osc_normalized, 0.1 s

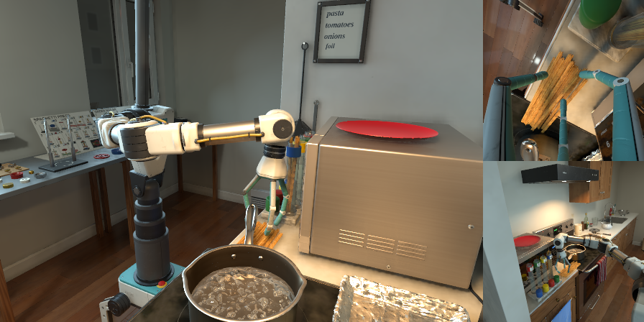R 670 -249 956, -6 -10 -99, 100 1 -6, 74, tips 0 -43 200, 38 22 199, -37 21 199. Base. Camera 949 -994 1384, -41 86 -29, 90 44 2

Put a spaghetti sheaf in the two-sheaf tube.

[0.013, 0.007, -0.018, 0.009, -0.010, -0.014, 0.39, 0.000, 0.031, -0.094, -0.031, -0.019, -0.094, 0.031, -0.019, -0.094, 0.000, 0.000, 0.000]
